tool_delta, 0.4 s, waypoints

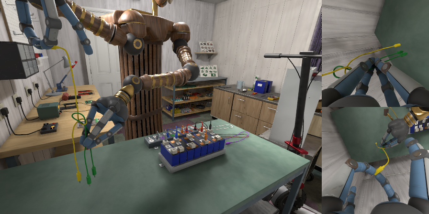R -275 -7 392, 0 100 0, 85 0 -53, 6, tips 0 -12 162, 116 0 177, 0 13 163, -115 0 177. L -230 269 440, -39 50 -77, -47 62 63, 1, tips 0 8 183, 11 -2 184, -1 -13 183, -10 -2 183. Base. Camera 529, 0 33 94, 100 -1 0

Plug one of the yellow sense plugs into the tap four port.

R499500500500500500494t500510493i500500500m500484488r500500500 L500499500499500500499t500475486i465502479m501533478r534501481 B500500500
